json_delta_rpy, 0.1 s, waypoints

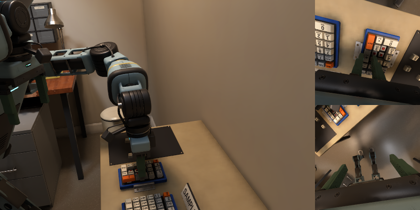R 352 -102 281, 0 0 -100, 0 -100 0, 110. L 577 7 44, -1 -1 -100, -39 92 0, 21. Base. Camera 802 -652 546, -22 89 -40, 98 21 -6

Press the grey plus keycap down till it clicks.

{"right": {"position": {"x": -1.1, "y": 0.5, "z": 0.8}, "rotation": {"roll": 0.0, "pitch": -0.1, "yaw": 0.0}}, "left": {"position": {"x": -6.1, "y": 11.7, "z": 4.4}, "rotation": {"roll": 0.1, "pitch": -0.8, "yaw": 0.1}, "grip": 0.18}, "base": {"forward": -0.1, "left": -0.3, "turn_left": 0.0}}
